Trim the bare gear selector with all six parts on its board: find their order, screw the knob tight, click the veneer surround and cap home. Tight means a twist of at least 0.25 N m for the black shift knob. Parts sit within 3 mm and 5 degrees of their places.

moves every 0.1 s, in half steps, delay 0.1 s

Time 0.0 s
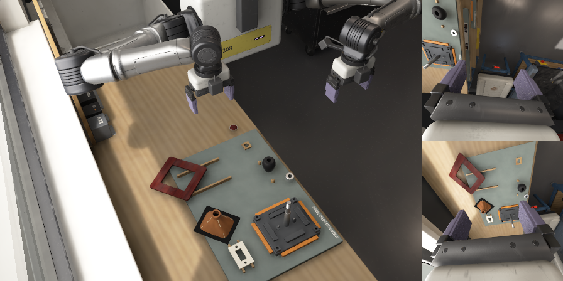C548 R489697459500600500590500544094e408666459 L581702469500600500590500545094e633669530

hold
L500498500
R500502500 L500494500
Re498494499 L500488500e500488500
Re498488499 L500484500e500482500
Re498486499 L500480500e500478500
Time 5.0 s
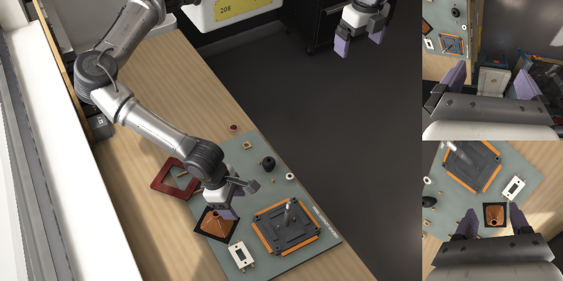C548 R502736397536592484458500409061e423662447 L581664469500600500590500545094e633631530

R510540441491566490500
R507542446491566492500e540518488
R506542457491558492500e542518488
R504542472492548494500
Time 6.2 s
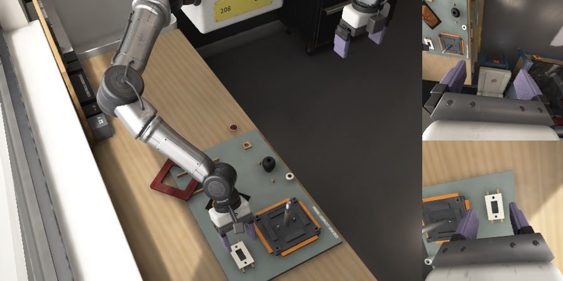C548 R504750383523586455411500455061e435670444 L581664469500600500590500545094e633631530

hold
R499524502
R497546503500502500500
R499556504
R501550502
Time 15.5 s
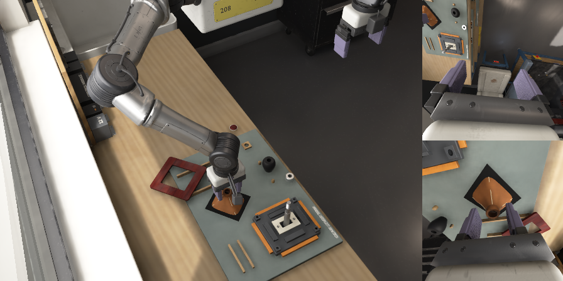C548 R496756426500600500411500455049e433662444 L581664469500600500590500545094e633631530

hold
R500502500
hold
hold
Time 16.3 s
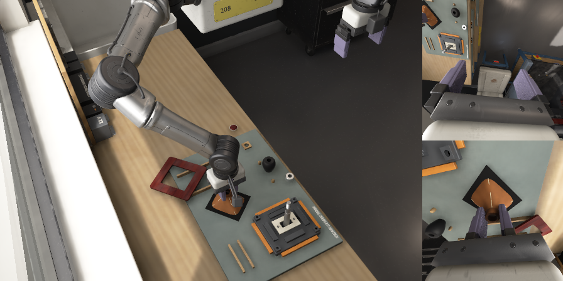C548 R496757426500600500411500455025e433662444 L581664469500600500590500545094e633631530

hold
R500496500
R502474499500494500500
R505446496500488500500
R518428489500478500500
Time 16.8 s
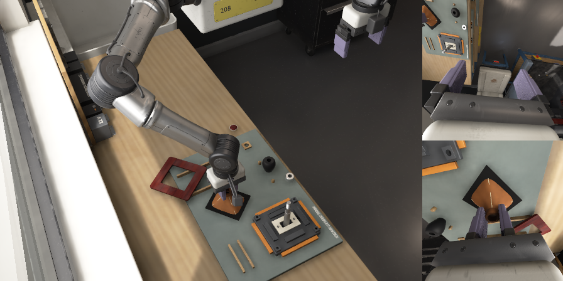C548 R497753426500600500412500452025e431659444 L581664469500600500590500545094e633631530

R530422483500468500500e512458497 Le500500500
R543422477500464500500e529456493
R550426473500464500500e533466492
R556430471502464499500e541474492
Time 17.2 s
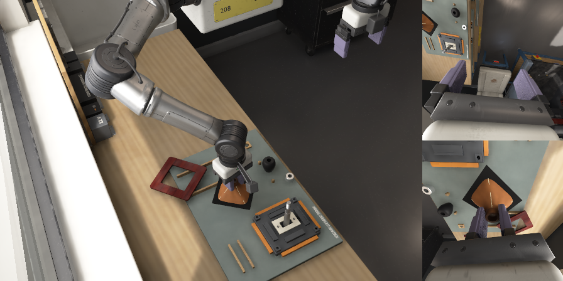C548 R504736422500600500426500433025e436651443 L581664469500600500590500545094e633631530

R559436468500464500500
R561442465500464500500
R567444464500464500500
R572458460500464500500
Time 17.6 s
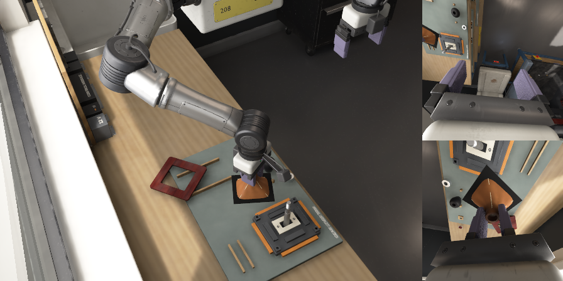C548 R517722415500600501447501415025e448647442 L581664469500600500590500545094e633631530

R576472459500464500500
R570492463500468500500
R561512467498472501500
R539538478498478501500
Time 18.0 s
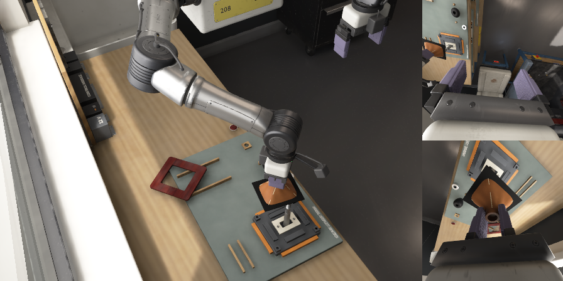C548 R533718406500600501470501405025e465650441 L581664469500600500590500545094e633631530

R518562491499484498500
R503578497499492498500
R499584498
R500586500
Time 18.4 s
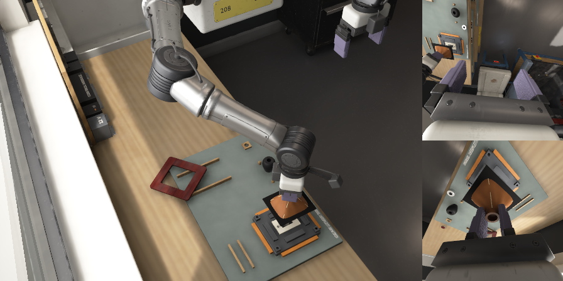C548 R537732404500600501480501402025e470660442 L581664469500600500590500545094e633631530

R501582502
R498564501
R500544500
R499530498
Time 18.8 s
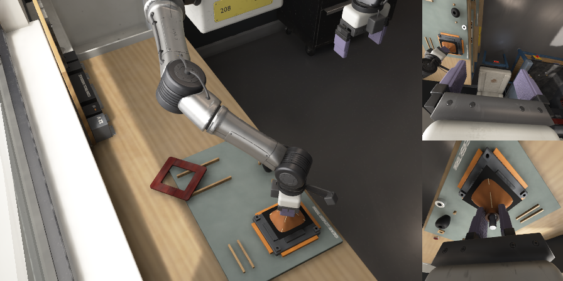C548 R537747404500600501480501402025e473669443 L581664469500600500590500545094e633631530

R500524500
R500514500
hold
hold
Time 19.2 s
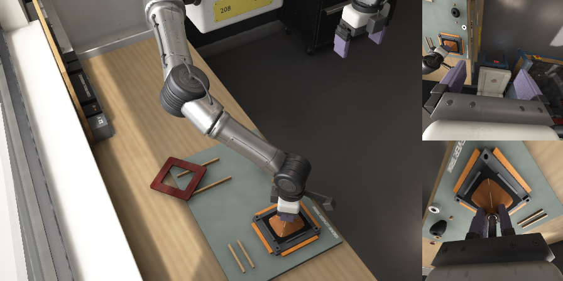C548 R537751404500600500480500402025e474671443 L581664469500600500590500545094e633631530

R500502500500500500510
R500502500501500502508
hold
hold
hold
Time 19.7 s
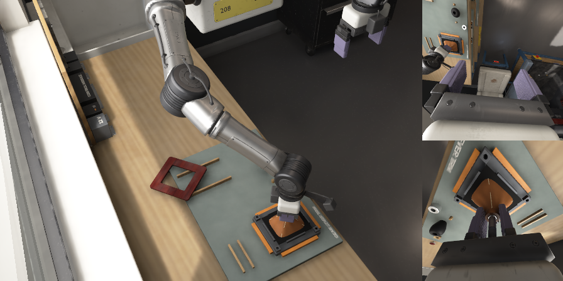C548 R537752404499600500480500402034e474671444 L581664469500600500590500545094e633631530

hold
R498494501500502500511
R496474501500508500500e494478493
R491454505500516500500e481460491
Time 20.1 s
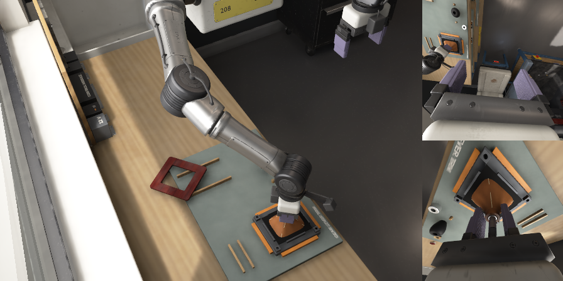C548 R536751404499600500478500402033e474669443 L581664469500600500590500545094e633631530

R471450515500532500500
R446460528501548502500
R424476541502558501500
R412488549502564501500
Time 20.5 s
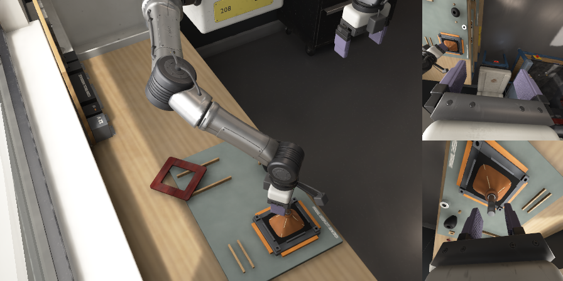C548 R528741409499600501452500412044e460659441 L581664469500600500590500545094e633631531

R407498552503568503500
R408502554503570503497
R408504554504570501500e408480514
R405506553504568501500
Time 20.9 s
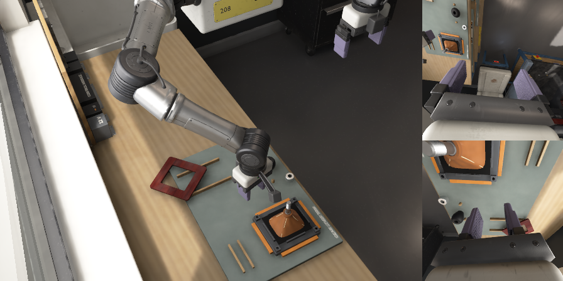C548 R508741420499600503415500447044e439654442 L581664469500600500590500545094e633631531

R407506552504568501500e398502528
R407506552504568501495e394520535
R407508552502568501500e396518543
R411510551502566501500e407510544
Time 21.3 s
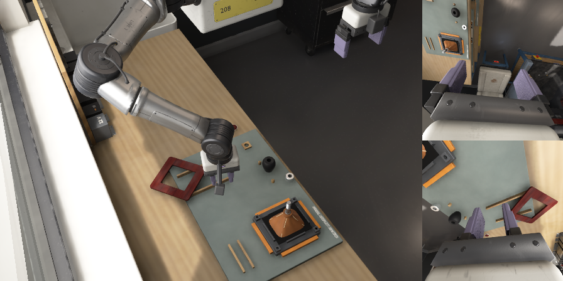C548 R488742431501600506400501496036e416656450 L581664469500600500590500545094e633631530

R422518546504562499500e420514546
R435524536504554499500e431526543 Le500500500
R459528523502538499500e460524528
R481526512500524500500e483518513
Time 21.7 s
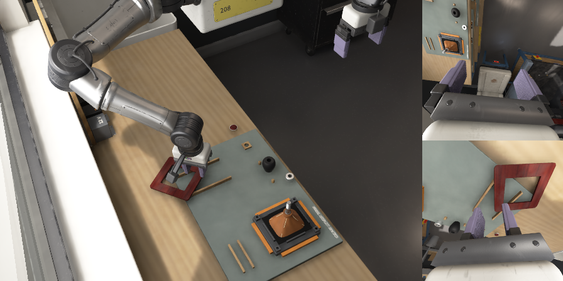C548 R472746440504600507408501539036e402660459 L581664469500600500590500545094e633631530

R495516504500512500500e497508503
hold
hold
hold
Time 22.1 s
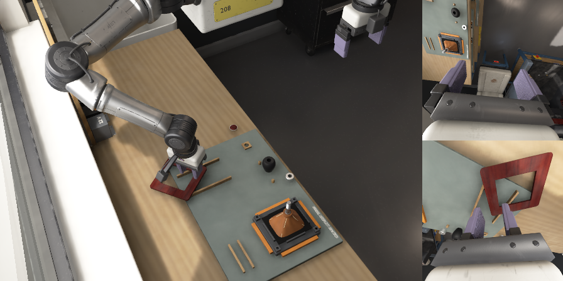C548 R471749441505600506411501546036e401661459 L581664469500600500590500545094e633631530

hold
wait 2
R502526501505500509500
R502550501509500516500
R505560503508500514500
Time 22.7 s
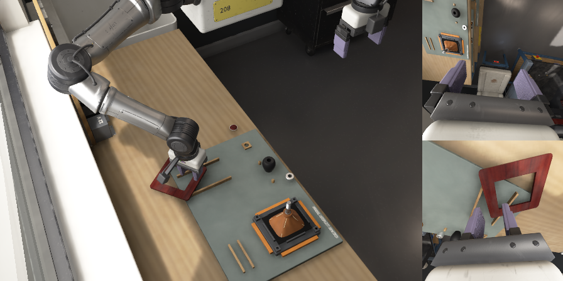C548 R471754441498600510411494545036e406663456 L581664469500600500590500545094e633631530

R501558502505498509500
R498546501502498506500
R500532500
R500516500
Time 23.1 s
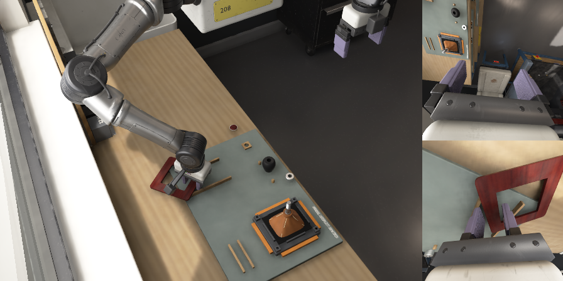C548 R471764441493599512411489544036e412668453 L581664469500600500590500545094e633631530

hold
R500504500500500500480
hold
hold
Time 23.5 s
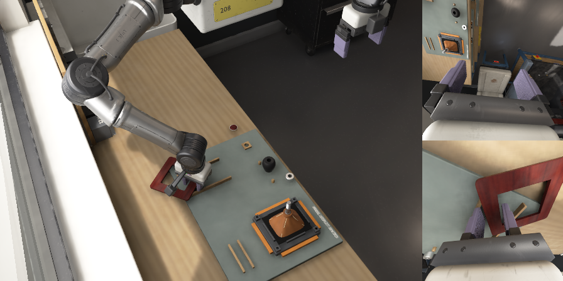C548 R471765441494599511411489544033e412669453 L581664469500600500590500545094e633631530

hold
hold
hold
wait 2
R501478502501498502500
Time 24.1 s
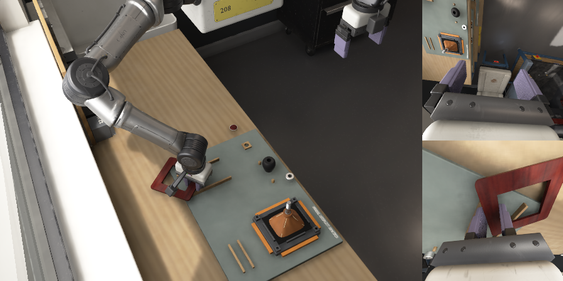C548 R472765441494599511411489544026e412669453 L581664469500600500590500545094e633631530

R510454497501492502500e501472496
R535436484501484502500
R561432474499476504500
R577432471499470504500
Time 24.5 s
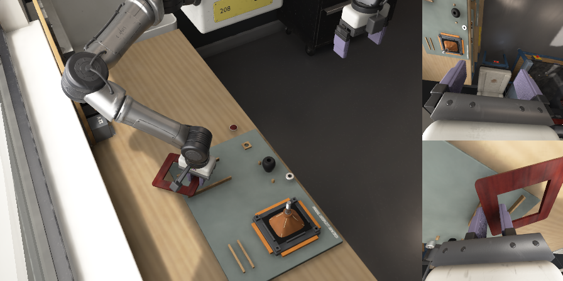C548 R478753438491599510407488534026e416663450 L581664469500600500590500545094e633631530

R581438470499470504500
R584446465499470504500
R589454463500468506500
R593460462497470505500
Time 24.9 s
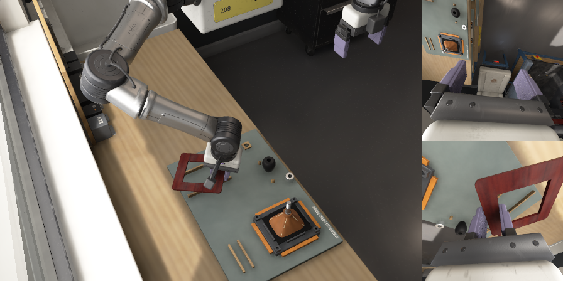C548 R497741431485599507402484511026e433658444 L581664469500600500590500545094e633631530

R596466464497470505500
R595472462497470505500e598488486
R597474461497470503500e600490492
R599476461497470503500e599496498
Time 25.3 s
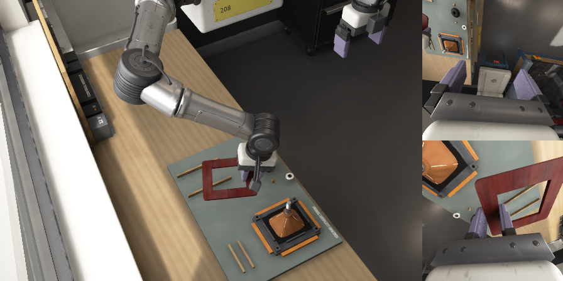C548 R521733422480598501403481486026e455656441 L581664469500600500589500545094e633631530

R597480461495470504500e601500504
R597484461495468504500e603504509
R597488461495470504500e603508516
R586498466496474501500
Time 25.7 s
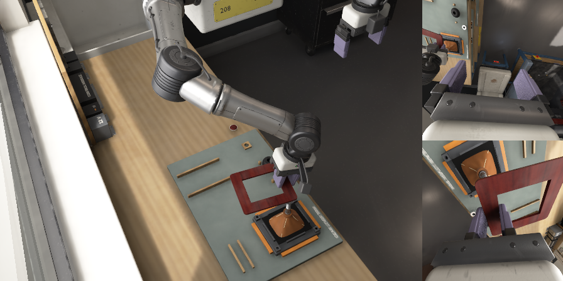C548 R540730415478597494408477467026e477657443 L581664469500600500590500545094e633631530

R567512472496478501500
R539536482496486501500
R516558491496492501500
R503578497498496501500
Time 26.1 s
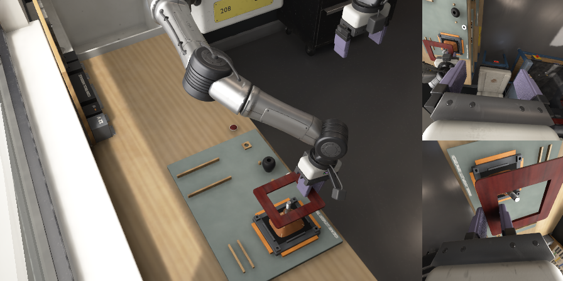C548 R550737411478597490413476457026e490664447 L581664469500600500590500545094e633631530

R499584498
R500578500
R500566500
R498546499
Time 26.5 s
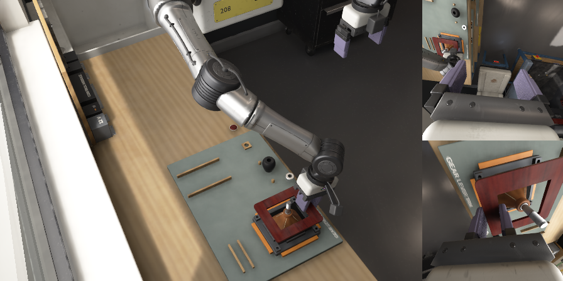C548 R550754411478597490413476457026e494675450 L581664469500600500590500545094e633631530

R498526501
R499510498
hold
hold
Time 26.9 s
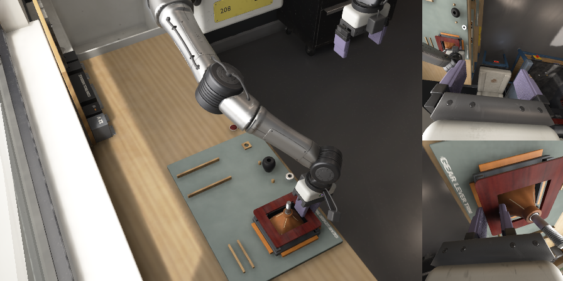C548 R550757410478597489413476457026e495678451 L581664469500600500590500545094e633631530

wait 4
R500508500501500498500
R500514500
R498518501501500498500
R500516500
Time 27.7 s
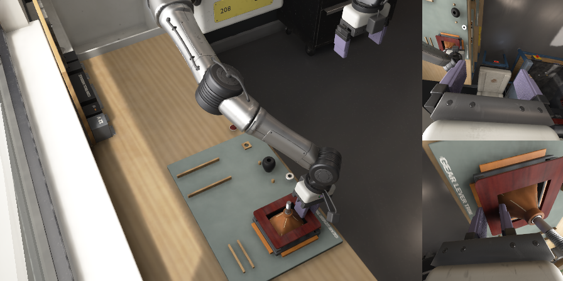C548 R550759410480597490413477457026e495679452 L581664469500600500590500545094e633631530

hold
hold
hold
R502502501500500500510
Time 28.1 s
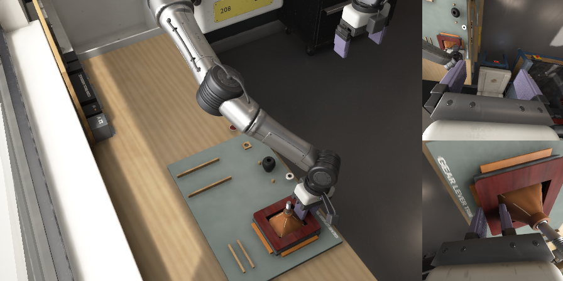C548 R550761410480598490413478456026e495680452 L581664469500600500590500545094e633631530

R502502501500500500505
R502502501
hold
hold
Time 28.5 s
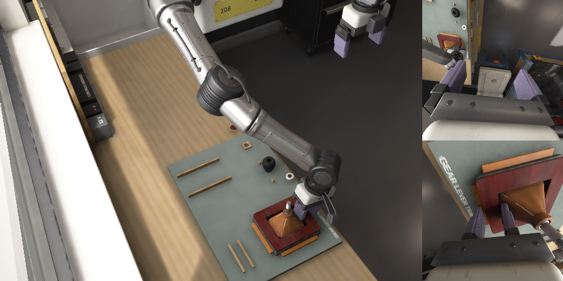C548 R551761411480598490413478456036e496681453 L581664469500600500589500545094e633631531

R498496499500500500503
R502482506497500497500
R504466513492500494532
R498454521484498488500
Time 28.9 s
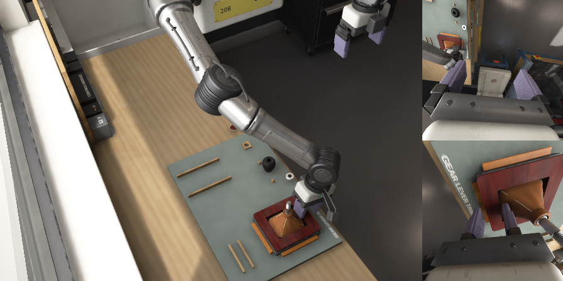C548 R551758412483598487412479457046e493676450 L581664469500600500590500545094e633631530

R493448531478496481540
R488448537477496478500
R485452534479496479530
R477466519482496480500
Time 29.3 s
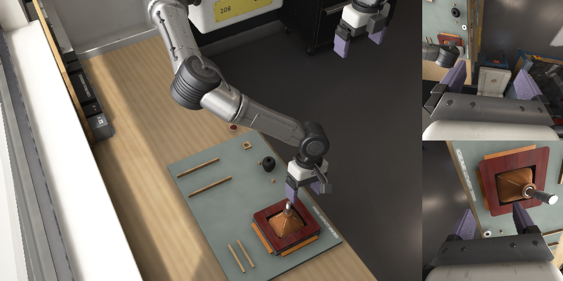C548 R548746419498596471411485457082e478663443 L581664469500600500590500545094e633631530

R465482502482498482500e442474488
R457504481480498481500e439492491
R458518464479496479500e438512493
R462530455477496478500e445526497
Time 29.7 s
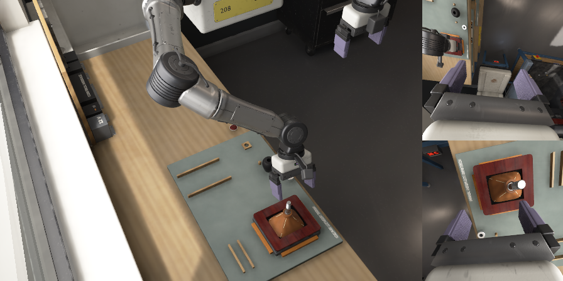C548 R540746416513589457410492457094e465661441 L581664469500600500590500545094e633632530

R471532450476496476500
R487534450479496477500
R501536454482498482500
R509532466489498491500
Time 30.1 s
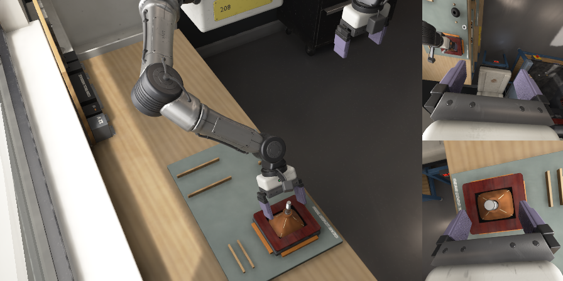C548 R536753405527578444410500455094e458670442 L581664469500600500589500545094e633631530

R508530479
R505524488
R501520498
R500518500
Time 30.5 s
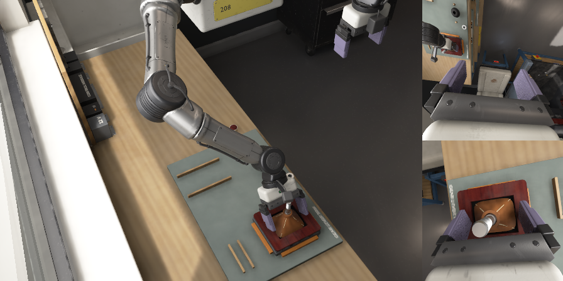C548 R538758402529577443411500455094e460674443 L581664469500600500590500545094e633631530

R500524500e509512502
Re511510501
R500522500
hold
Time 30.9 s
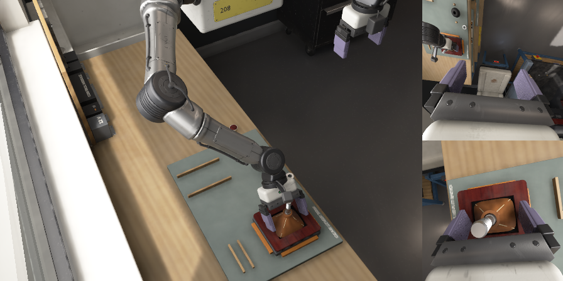C548 R538758402529577443411500455094e460674443 L581664468500600500590500545094e633631530

hold
R499498504
R497476511505498503500
R494466529512490507500e490456493
R490468545518482511500e491446492
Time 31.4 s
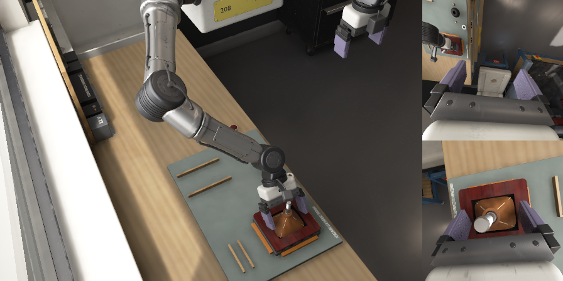C548 R537755405529579446411500453094e458670442 L581664469500600500589500545094e633631531

R496478557522480512500e496456495
R503486566523480514488e493478498
R511492568523480516500e510486499
R515496566524478518472e525482499
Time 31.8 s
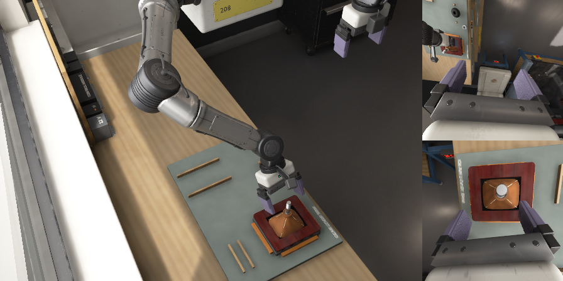C548 R537751417527589463419500441094e458663441 L581664469500600500590500545094e633631530

R520496563522478519500
R519500563520480519461
R517498566520480519500
R517502564521480521471
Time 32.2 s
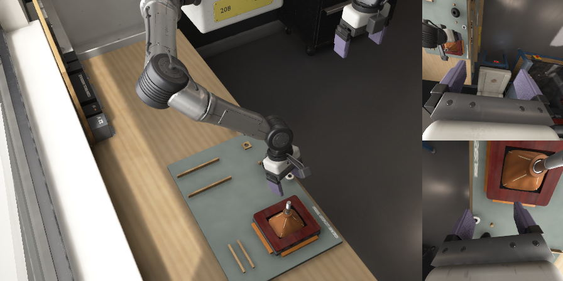C548 R541750431518597482430500429067e465660441 L581664469500600500590500545094e633631530

R516508560519480522500
R514518554516480520500
R509526537513482517500
R503528518510488514500
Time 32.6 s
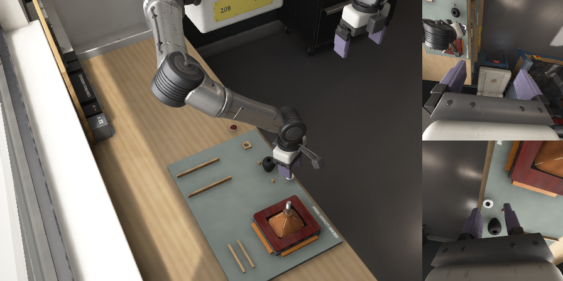C548 R544753444505600496442500419042e474662443 L581664469500600500590500545094e633631530

R502518506507494508500
hold
hold
hold
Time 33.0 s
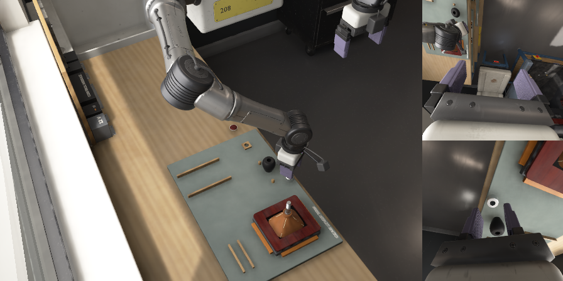C548 R544756445500600501445500416042e476664443 L581664469500600500590500545094e633631530

hold
R500526500
R500552500
R499554502
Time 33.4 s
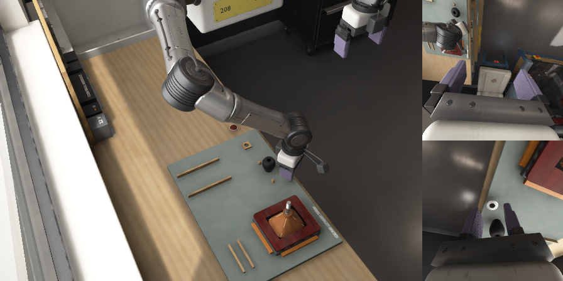C548 R544762445500600501445500417042e477668444 L581664469500600500590500545094e633631530

R500538500498500499472e510520505
R499522498e509508504
R499510498500500500500
R500504500
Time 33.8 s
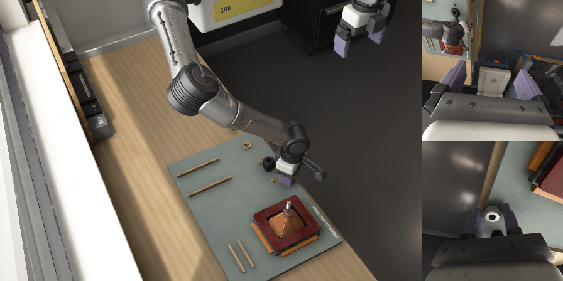C548 R544767445500600500445500416030e479671445 L581664469500600500590500545094e633631530

hold
hold
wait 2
R499478498500496500500
R498456492500488500500
